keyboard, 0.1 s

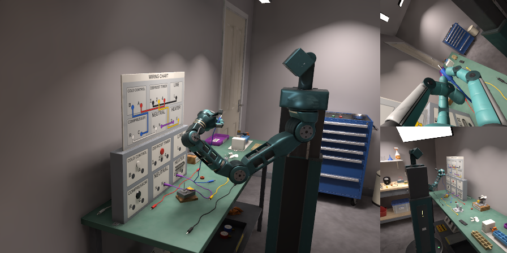R 145 270 1415, 58 8 81, 0 100 -9, 20, tips 0 30 107, 12 7 152, -10 6 148. Base. Camera 1504, 1 21 98, 100 -3 0

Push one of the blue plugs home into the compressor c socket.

> a7 f12 s12 k2 q5 j1 x15
